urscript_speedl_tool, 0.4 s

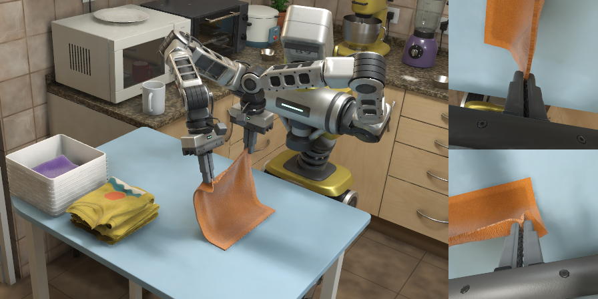R 4 741 1282, 21 94 -26, -61 -8 -79, 4. L 113 722 1423, 1 100 7, -81 -3 58, 3. Base. Camera 906, 3 46 89, 100 -6 0

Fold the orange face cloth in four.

speedl(in_tool([-0.094, -0.004, 0.035, -0.08, -0.25, -0.03]), a=5) # right
rq_move(247) # right
speedl(in_tool([0.003, 0.086, 0.096, -0.31, 0.09, 0.03]), a=5) # left
rq_move(255) # left
set_base([0.000, 0.000, 0.000])
